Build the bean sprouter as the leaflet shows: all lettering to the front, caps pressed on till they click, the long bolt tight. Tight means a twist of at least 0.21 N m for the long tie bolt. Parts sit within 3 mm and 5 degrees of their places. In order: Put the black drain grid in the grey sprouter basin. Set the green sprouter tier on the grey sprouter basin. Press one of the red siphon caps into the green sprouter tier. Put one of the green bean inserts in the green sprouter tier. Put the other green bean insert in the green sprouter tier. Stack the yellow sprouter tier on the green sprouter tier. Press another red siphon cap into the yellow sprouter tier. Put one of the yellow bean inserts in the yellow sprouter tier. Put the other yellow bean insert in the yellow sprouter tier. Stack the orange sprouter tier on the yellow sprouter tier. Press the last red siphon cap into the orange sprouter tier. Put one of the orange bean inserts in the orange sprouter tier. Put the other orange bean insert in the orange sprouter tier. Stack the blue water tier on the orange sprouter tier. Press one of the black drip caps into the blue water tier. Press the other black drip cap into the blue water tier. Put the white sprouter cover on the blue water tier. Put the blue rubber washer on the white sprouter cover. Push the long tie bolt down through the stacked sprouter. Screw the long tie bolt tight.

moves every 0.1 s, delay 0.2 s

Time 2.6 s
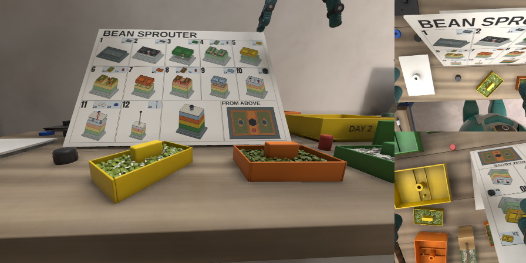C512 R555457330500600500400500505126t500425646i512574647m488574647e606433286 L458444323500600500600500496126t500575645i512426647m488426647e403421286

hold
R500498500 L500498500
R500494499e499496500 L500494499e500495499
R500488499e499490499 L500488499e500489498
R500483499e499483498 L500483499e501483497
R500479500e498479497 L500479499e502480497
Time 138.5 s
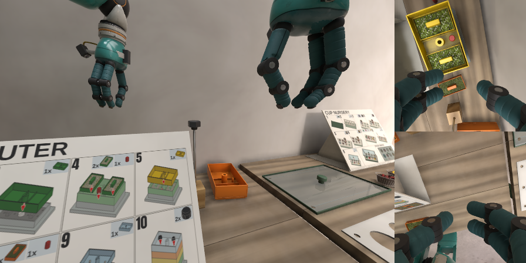C512 R537499299500600499600500507015t500483646i512515646m488515647e600457275 L445498341488599500498500600037t500527646i512474647m488474647e405442277

B489464427
B490466431
B490468435
B491471441
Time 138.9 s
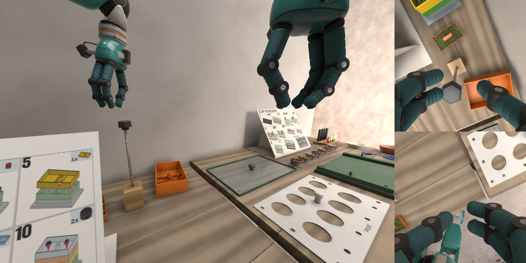C512 R537499299500600499600500507015t500483646i512515646m488515647e604457272 L445498341488599500498500600037t500527646i512474647m488474647e409443279

B492475448
B494478455
B495482464
B497487473
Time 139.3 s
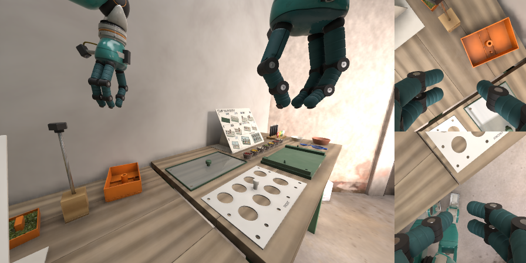C512 R537499299500600499600500507015t500483646i512515646m488515647e602457274 L445498341488599500498500600037t500527646i512474647m488474647e406443278

B498492483
B499496492
hold
hold
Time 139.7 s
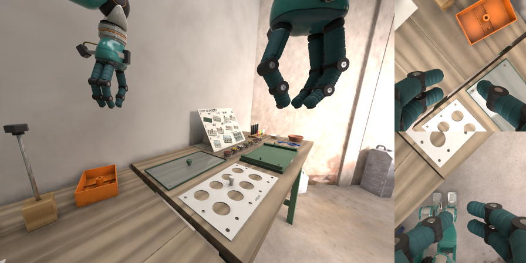C512 R537499299500600499600500507015t500483646i512515646m488515647e604457272 L445498341488599500498500600037t500527646i512474647m488474647e408443279

hold
hold
hold
L490505505
L480512511
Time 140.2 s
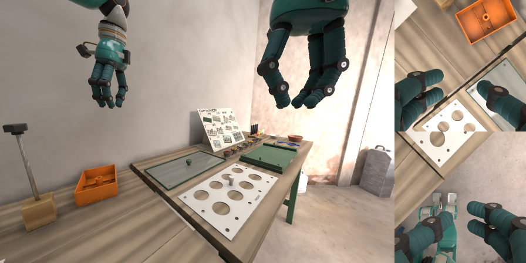C512 R537499299500600499600500507015t500483646i512515646m488515647e605457272 L445499341488599500498500600037t500527646i512474647m488474647e409443279

L473525516
L470535518
L470543517
L472545516
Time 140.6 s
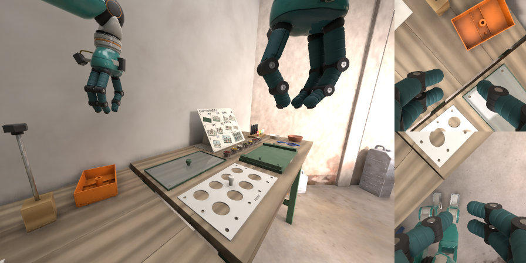C512 R537499299500600499600500507015t500483646i512515646m488515647e605457272 L438504346488599500498500600037t500527646i512474647m488474647e408446280

L474547515
L476548514500501500500
L476549514
L476549514
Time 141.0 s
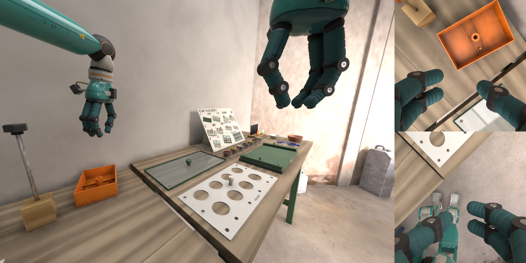C512 R537499299500600499600500507015t500483646i512515646m488515647e605457272 L425523353488599500498500600037t500527646i512474647m488474647e406457282

L478548513
L481545511
L486536508
L491525506
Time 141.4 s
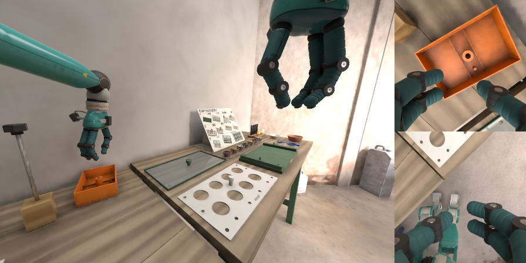C512 R537499299500600499600500507015t500483646i512515646m488515647e605457272 L415544359489599499498500600037t500527646i512474647m488474647e410471286

L495512503
hold
L500500500
hold
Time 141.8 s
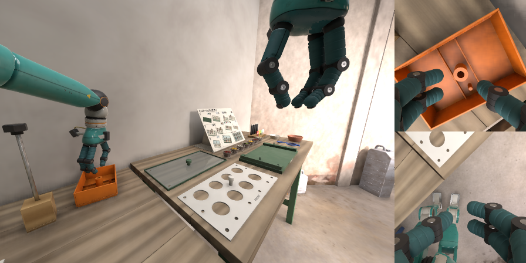C512 R537499299500600499600500507015t500483646i512515646m488515647e605457272 L411556361489599500499500600037t500527646i512474647m488474647e415481288

L500501500
L500506501
L500512501501501500500
L500515501
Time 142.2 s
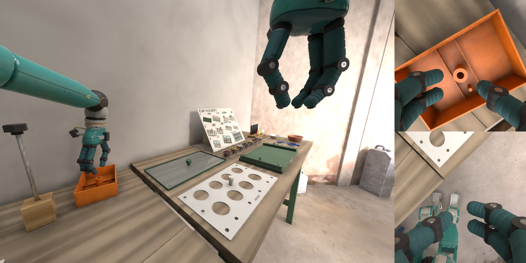C512 R537499299500600499600500507015t500483646i512515646m488515647e605457272 L411556361488599500498500600037t500527646i512474647m488474647e415481288

L499514501t500494500i500505500m500505500
L500515500i500506500
L500516500t500494500i500506500m500505500
L500514500t500494500i500506500m500506500
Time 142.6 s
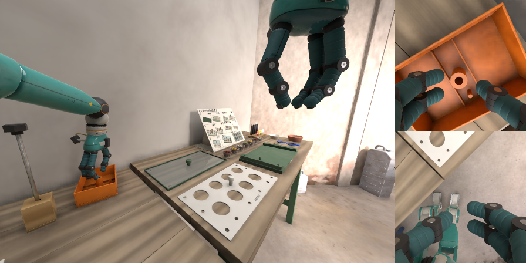C512 R537499299500600499600500507015t500483646i512515646m488515647e605457272 L411562362489599501499499600032t500524646i512476647m488476647e417485288

L501511500t500494500i500506500m500506500
L500507500t500494500i500506500m500506500
L500503500i500506500m500506500
Lt500500499i500506500m500506500
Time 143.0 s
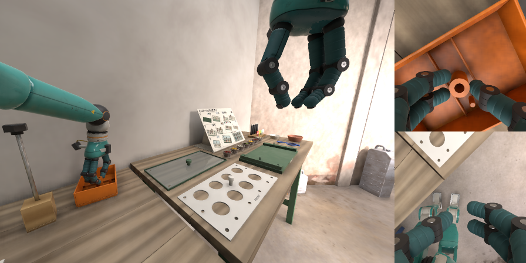C512 R537499299500600499600500507015t500483646i512515646m488515647e605457272 L411567362488599501499499600019t500518646i512482647m488481647e421489288

Lt500494497i500504498m500504498
Lt500483493i500510495m500510495
Lt500474488i500516492m500515493
Lt500474486i500519491m500517492
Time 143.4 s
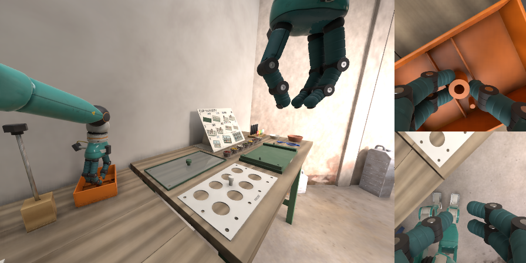C512 R537499299500600499600500507015t500483646i512515646m488515647e605457272 L411568362488599501499499600013t500516646i512486647m488486647e421490289

Lt500476487m500518492
Li500520491
hold
hold
hold
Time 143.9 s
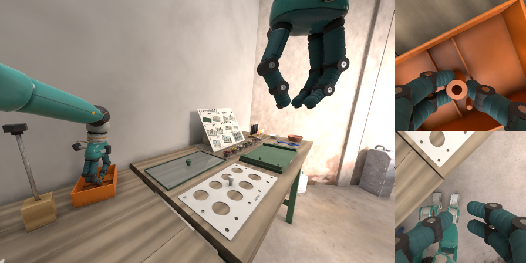C512 R537499299500600499600500507015t500483646i512515646m488515647e605457272 L411568362489599501499499600009t500513645i512486646m488486646e421490289

hold
L500500501
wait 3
L502491501500503500500
L506481501500506500500
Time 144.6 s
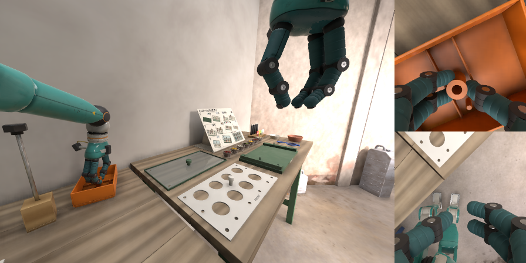C512 R537499299500600499600500507015t500483646i512515646m488515647e605457272 L411568362489599501499499600009t500513645i512486646m488486646e422491289

L511472501500511500500
L516468501500515500500
L518465501499517500500
L518465500499518500500
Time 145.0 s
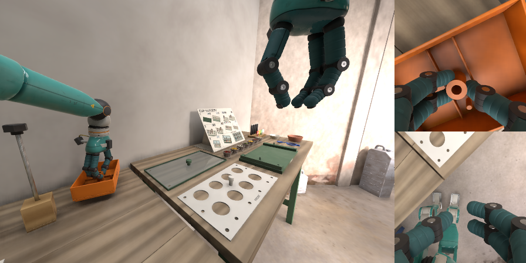C512 R537499299500600499600500507015t500483646i512515646m488515647e605457272 L413561362489599502508499600009t500512645i512486646m488486646e417484288

L518464498500519500500
L517463497500519500500
L515463495499518500500e494473496
L514463494499518500500
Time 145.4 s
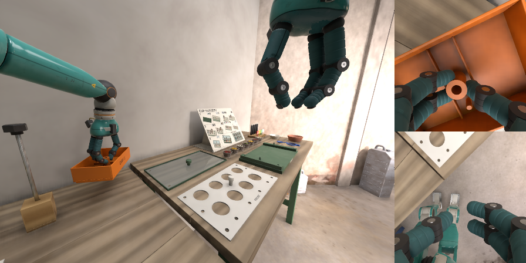C512 R537499299500600499600500507015t500483646i512515646m488515647e605457272 L421546362489599505535499594009t500512645i512486646m488486646e412473287

L513462493499518500500
L511462491499518500500
L509462489500518500500
L507462488500518500500
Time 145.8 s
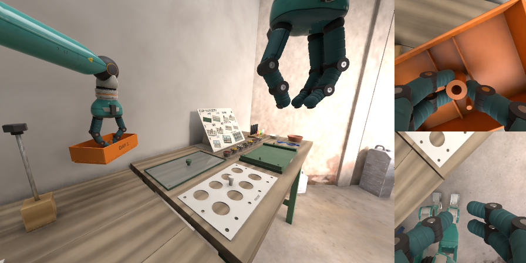C512 R537499299500600499600500507015t500483646i512515646m488515647e605457272 L427530359490599507559500581009t500512645i512486646m488486646e409462285

L506463486499518500500
L505463484499518500500
L503464482499518500500
L502464481500518500500
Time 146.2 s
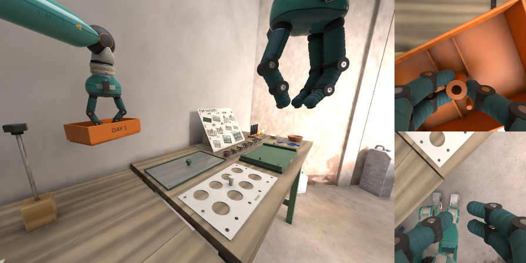C512 R537499299500600499600500507015t500483646i512515646m488515647e605457272 L430514354492599509578501562009t500512645i512486646m488486646e404453280

L500466479500518500500
L499468477499518500500t500478489
L499471476499518501500
L500474476500516501500
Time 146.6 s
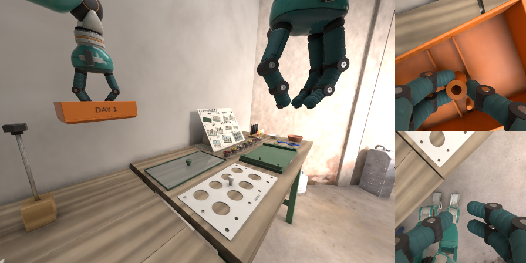C512 R537499299500600499600500507015t500483646i512515646m488515647e605457272 L431499346494599511592501539009t500512645i512486646m488486646e398446274

L502482479500513500500
L503490484499509500500
L502495492499505500500
L501498498
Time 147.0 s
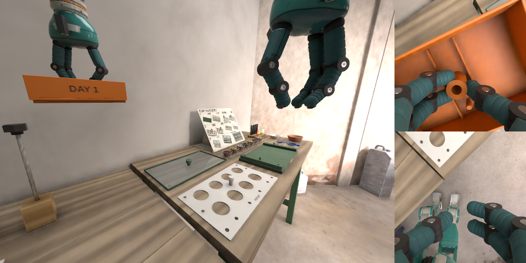C512 R537499299500600499600500507015t500483646i512515646m488515647e605457272 L431488336496599512599502516009t500513645i512486646m488486646e392442267

hold
hold
hold
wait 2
L500500499
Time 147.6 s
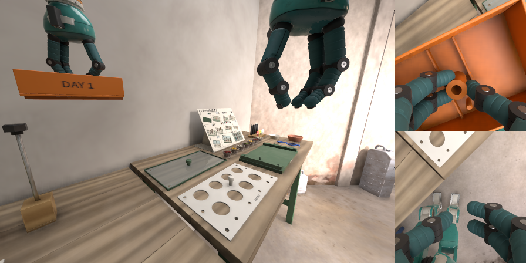C512 R537499299500600499600500507015t500483646i512515646m488515647e605457272 L432487334497599512599502511009t500513645i512486646m488486646e391441266

Le500497498
hold
hold
hold
B499501501
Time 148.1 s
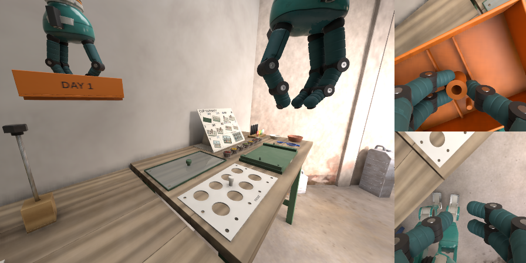C512 R537499299500600499600500507015t500483646i512515646m488515647e605457272 L432488334497599512599502511009t500513645i512486646m488486646e391441265

B498505502
B496509504
B493514506
B490518509
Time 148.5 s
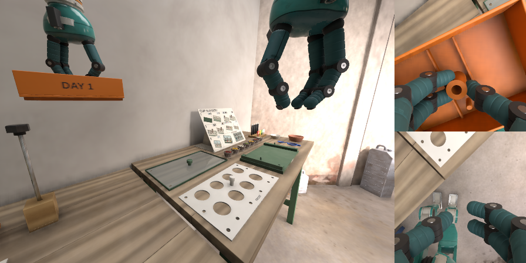C512 R537499299500600499600500507015t500483646i512515646m488515647e605457272 L432488334497599512599502511009t500513645i512486646m488486646e391441266

B488523511
B486526512
L499500500 B484530513
B482532515
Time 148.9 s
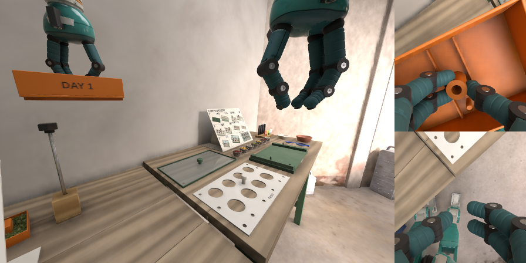C512 R537499299500600499600500507015t500483646i512515646m488515647e606457272 L432488334497599512599502511009t500513645i512486646m488486646e393441267

B481534516
B481536517
Li500521490m500519492 B480537517
B480537518
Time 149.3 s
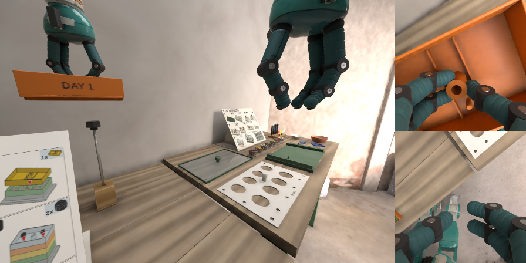C512 R537499299500600499600500507015t500483646i512515646m488515647e607457272 L432488334497599512599502511009t500513645i512486646m488486646e393441267

B480537518
B481537517
B481535516
B482533515
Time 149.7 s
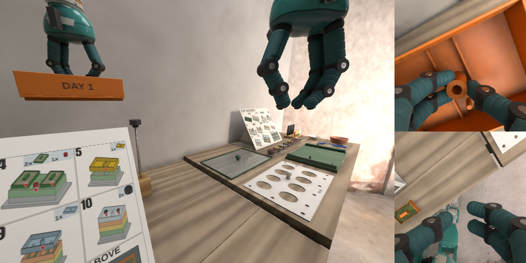C512 R537499299500600499600500507015t500483646i512515646m488515647e607457272 L432488334497599512599502511009t500513645i512486646m488486646e394441267

B484530514
B486527513
B487523511
B489520509
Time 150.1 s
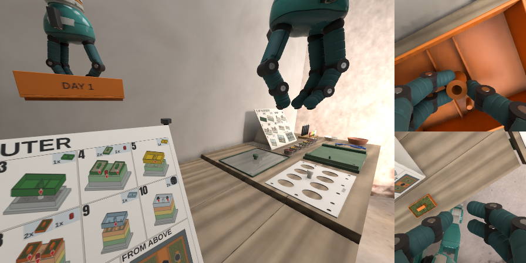C512 R537499299500600499600500507015t500483646i512515646m488515647e607457272 L432488334497599512599502511009t500513645i512486646m488486646e393441267

B492515507
B495511505
B497506503
hold
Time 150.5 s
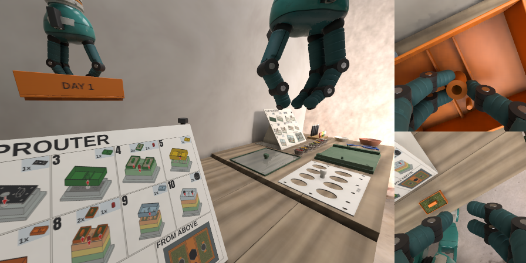C512 R537499299500600499600500507015t500483646i512515646m488515647e606457272 L432488334497599512599502511009t500513645i512486646m488486646e392441266

hold
hold
hold
hold
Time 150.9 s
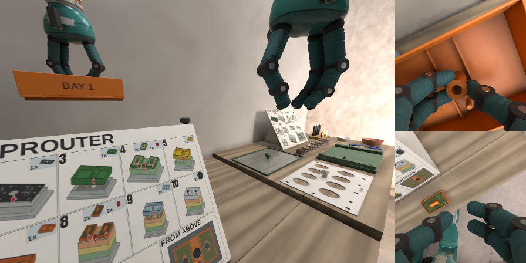C512 R537499299500600499600500507015t500483646i512515646m488515647e604457272 L432488334497599512599502511009t500513645i512486646m488486646e391441266

L499510500
L500523500
L499537500
L498544500
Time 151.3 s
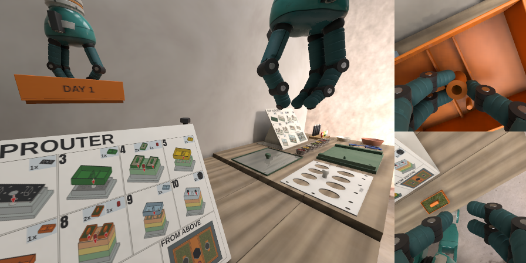C512 R537499299500600499600500507015t500483646i512515646m488515647e605457272 L432489334497599512599502511009t500513645i512486646m488486646e391442266

L498549499
L499551499
L500550500e497515503
L500545500
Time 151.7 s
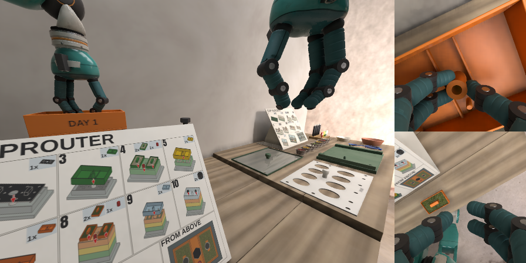C512 R537499299500600499600500507015t500483646i512515646m488515647e605457272 L431511334497599511599502512009t500513645i512486646m488486646e388448266

L500535500
L500525500
L500512500
hold
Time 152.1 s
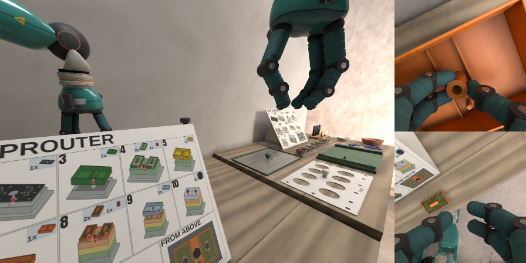C512 R537499299500600499600500507015t500483646i512515646m488515647e605457272 L431528334497599511599502512009t500513645i512486646m488486646e388455268

hold
hold
hold
L501499500
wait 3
L500500500499498500500
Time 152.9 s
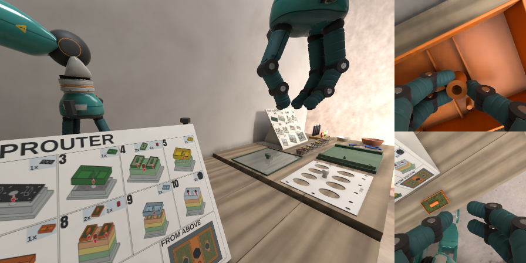C512 R537499299500600499600500507015t500483646i512515646m488515647e605457272 L431530334497599512599502512009t500513645i512486646m488486646e388456269

L500501501499496500500
L500502501499495500500
L500504500499496500500
L501506500499497500500
L501507500
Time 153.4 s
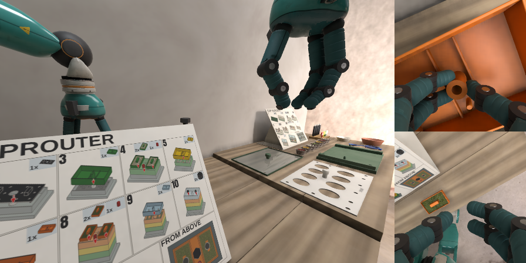C512 R537499299500600499600500507015t500483646i512515646m488515647e605457272 L431531334496599511599502515009t500513645i512486646m488486646e388457270

L500507500
L499507500
L500504500
hold
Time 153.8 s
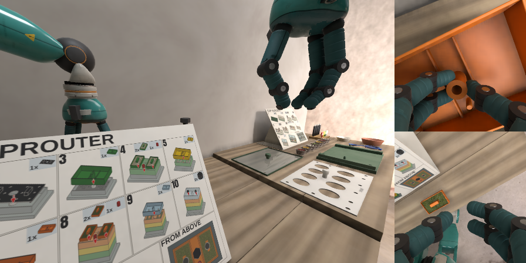C512 R537499299500600499600500507015t500483646i512515646m488515647e605457272 L432533334496599509598502519009t500513645i512486646m488486646e389458270

hold
L500500500t500489495i500511495m500510496
Lt500501500i500501500m500501500
Lt500501500i500499500m500499500
Lt500502500i500497500m500497500
Lt500503500i500496500m500496500
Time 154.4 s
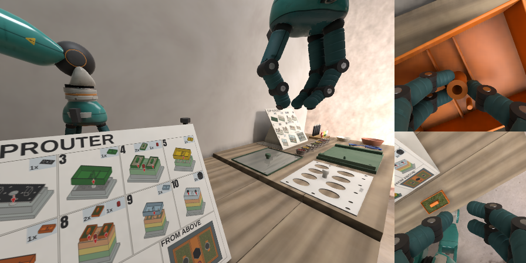C512 R537499299500600499600500507015t500483646i512515646m488515647e605457272 L432535334496599509598502519013t500515645i512485647m488485647e389458271

Lt500506500i500494500m500494500
Lt500506500i500495500m500494500
Li500498500m500497500
hold
hold
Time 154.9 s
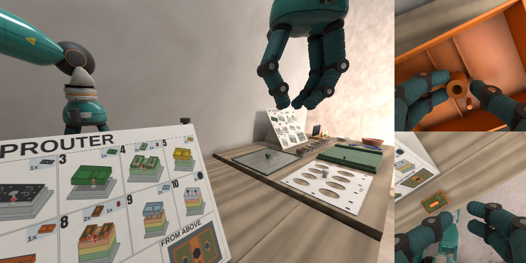C512 R537499299500600499600500507015t500483646i512515646m488515647e605457272 L432535334496599509598502519024t500520645i512480647m488480647e389458271

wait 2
R494503494500504500500t500492500i500508500m500508500 L500489500
R488508488500509500500 L499477499500499500500
R484517483500513500500 L496469497500494500500
R483525481500516500500 L491468494499489499500t500503500i500497500m500498500
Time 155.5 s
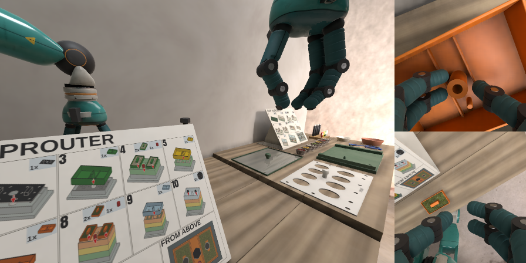C512 R536500298500600499600500505018t500482646i512517646m488517647e604457272 L432533334496600509598502519026t500522645i512479647m488478647e389458270

R483531481500518500500 L487465492499485499500e494483488
R484534482500519500500 L483464490499482499500t500502500
R485535483500519500500 L481464488498481500500
R485536484500518500500 L479466487498481500500
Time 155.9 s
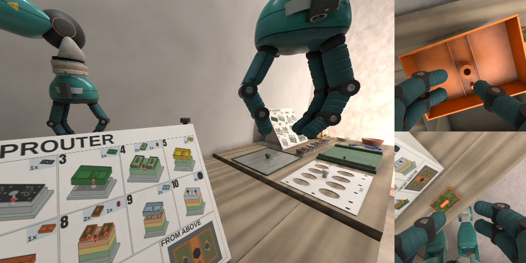C512 R529509291500600499598500482030t500476646i512523647m488523647e601460275 L428519332496600508594501533030t500524645i512477647m488477647e386452266

R485536485500518500500 L477468486499481499500
R486537486500519500500 L474472484499481499500
R487537486500519500500 L471482482499482499500
R488537486501519501500 L470494481499482499500
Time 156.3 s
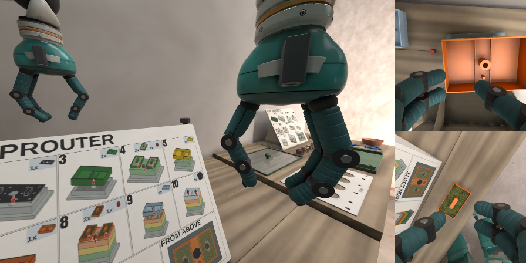C512 R522525283501600499590499456031t500475646i512523647m488523647e597467278 L419505326495600505581501558031t500525645i512476647m488477647e382447259

R488537487501519501500 L474513484499481499500
R489538488500519500500 L479529487499481499500
R490538490500518500500e487524504 L485538491499481499500
R491535492500516500500 L490540494500482499500e495506496
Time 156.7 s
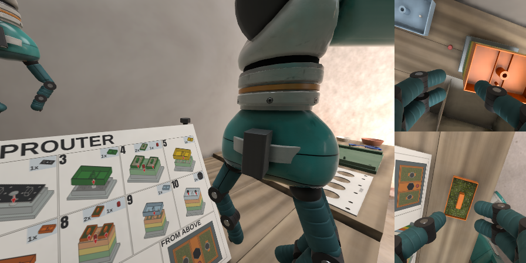C512 R517541278500600500574500433031t500475646i512523647m488523647e592477281 L407502319496600503562500578031t500525645i512476647m488477647e376447250

R494528494500513500500 L493542496500482499500
R497520496500510500500 L495541497500481499500
R499511498 L496543497500481499500
L497542498500481499500
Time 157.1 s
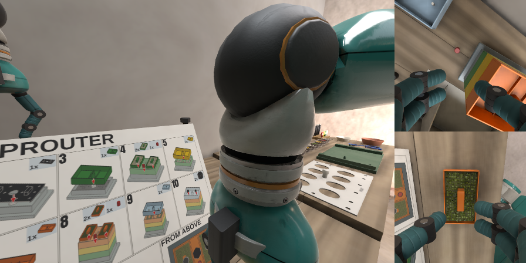C512 R514555274501600499558499418031t500475646i512523647m488523647e587487282 L402517316497600501542501591031t500525645i512476647m488477647e373450247

L497542499500482498500
L497542499500482498500
L498540499501482499500
L499538499501483499500
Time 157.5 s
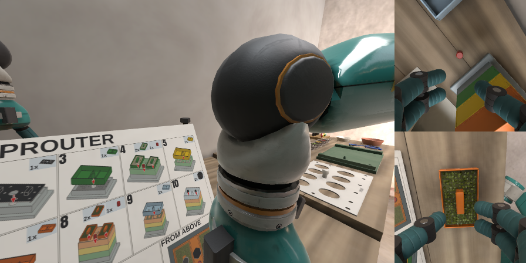C512 R513559273501600499552499415031t500475646i512523647m488523647e587489282 L401537315499600499511501599031t500525645i512476647m488477647e373455249

L499536499501484499500e503510509
L499532499501486499500
L500519500500491500500
L500507500500497500500
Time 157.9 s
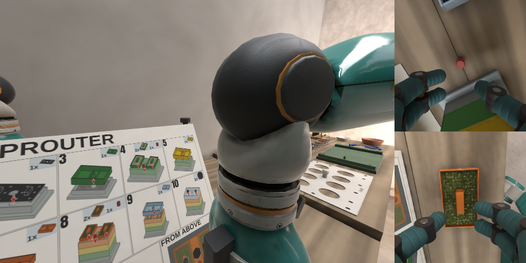C512 R513559273501600499553499415031t500475646i512523647m488523647e587489282 L400554314501600500485500599031t500525645i512476647m488477647e374460253

hold
hold
R500500499500501500500 L500506500
L499512500
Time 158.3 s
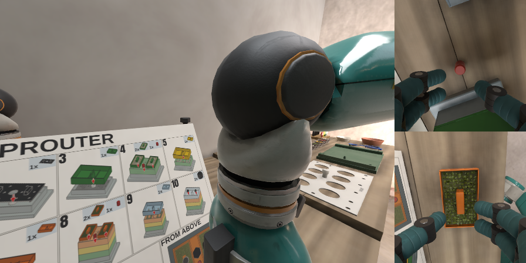C512 R513558273501600499553499415031t500475646i512523647m488523647e587489282 L400559314501600500477500597031t500525645i512476647m488477647e374462254

R500500500 L499516500
L500516500t500496500i500504500m500504500
L500516500t500495500i500505500m500505500
L500516500i500505500m500505500
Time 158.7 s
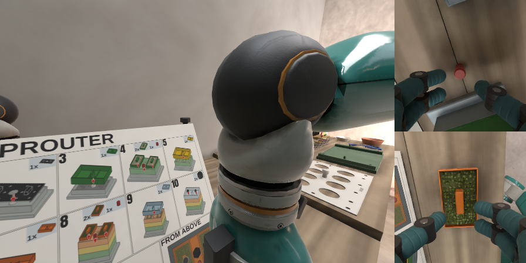C512 R513558273501600499552499414031t500475646i512523647m488523647e587489282 L399563314501600500477500597031t500525645i512476647m488477647e375464256

L500515500t500495500i500505500m500505500
L500512500t500495500i500505500m500505500
Li500505500m500505500
Lt500495500i500505500m500505500
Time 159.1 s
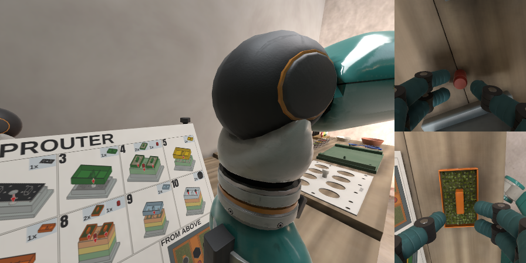C512 R513558273501600499552499414031t500475646i512523647m488523647e587489282 L400570314501600500477500597020t500519645i512482647m488482647e376467258

L500500500t500496500i500505500m500505500
Lt500495500i500505500m500505500
Lt500501500i500503500m500501500
Lt500496499i500502499m500502499
